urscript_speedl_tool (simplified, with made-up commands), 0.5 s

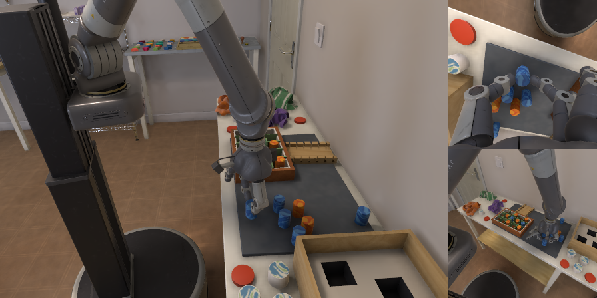R 54 542 599, 1 100 0, -30 0 95, 27, tips 0 -26 175, 30 114 165, 0 25 178, -30 110 169. Camera 1453, -2 53 85, 100 4 0

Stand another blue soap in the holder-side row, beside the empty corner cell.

speedl(in_tool([-0.068, 0.106, -0.112, 0.00, 0.00, -0.11]), a=5)
rq_move(234)
set_thumb([0.000, 0.000, 0.000])
set_index([0.000, -0.024, 0.014])
set_middle([0.000, 0.000, 0.000])
set_ring([0.000, -0.003, 0.002])
